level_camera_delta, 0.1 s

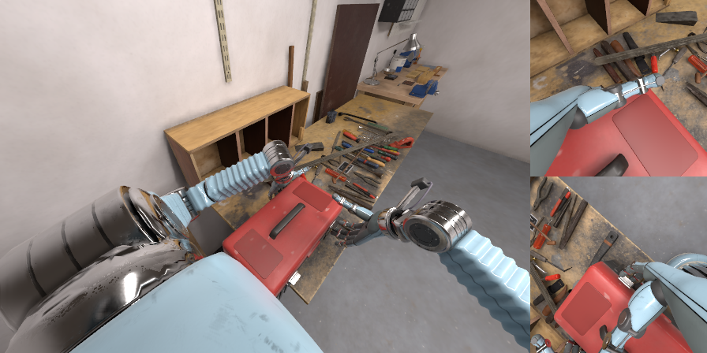R 214 447 305, -68 14 72, 25 97 5, 108, tips 16 23 126, 32 184 111, 4 194 116, -14 184 111, -40 174 81. L 119 503 398, 69 64 -34, 31 -69 -66, 101, tips 110 -75 71, 27 -188 108, 6 -195 115, -16 -187 108, -42 -176 76. Camera 685, 0 71 71, 100 0 0

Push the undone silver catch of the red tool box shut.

R494497501506497506500i490492507m500489509r500500500 L505499495496502496483t500501500i500511510m500512509r499511509l500500500
